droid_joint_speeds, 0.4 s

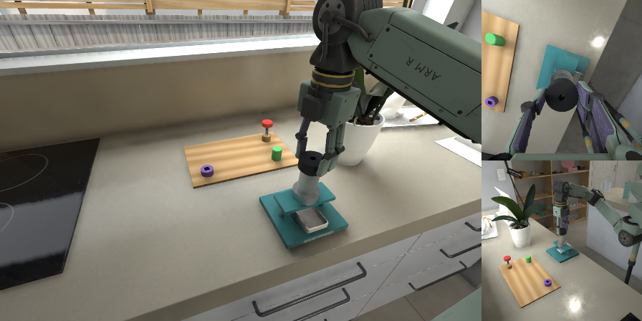R joints 60 115 -64 102 -59 108 89, 643 -15 176, 0 0 -100, -59 -81 1, 52. Torso joints 611. Base. Head 16 37. Camera 240 24 455, 76 22 -61, 27 -96 0

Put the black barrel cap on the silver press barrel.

[0.01, -0.04, -0.04, 0.06, -0.04, -0.05, 0.01, 0.65, 0.000, 0.000, 0.000, 0.000, 0.00, 0.00]
